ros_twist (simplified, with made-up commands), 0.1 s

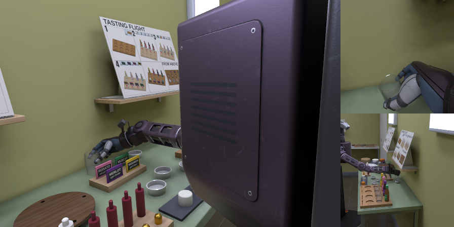R 656 115 903, -16 83 -53, 98 19 0, 35, tips 13 2 105, 13 61 105, 5 36 62, -8 34 55, -18 33 50. Base. Camera -114 217 1178, 87 -47 -18, -48 -87 -4

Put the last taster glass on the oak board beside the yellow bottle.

twist: {linear: {x: 0.000, y: 0.000, z: 0.000}, angular: {x: 0.00, y: 0.00, z: 0.00}}
gripper: {position: 0.017}
thumb: {thumb_x: 0.010, thumb_y: 0.053, thumb_z: -0.010}
index: {index_x: 0.011, index_y: -0.045, index_z: -0.016}
middle: {middle_x: 0.000, middle_y: 0.000, middle_z: 0.000}
ring: {ring_x: 0.000, ring_y: 0.000, ring_z: -0.009}
little: {little_x: 0.000, little_y: 0.000, little_z: 0.000}
cmd_vel: {linear: {x: 0.000, y: 0.000}, angular: {z: 0.00}}
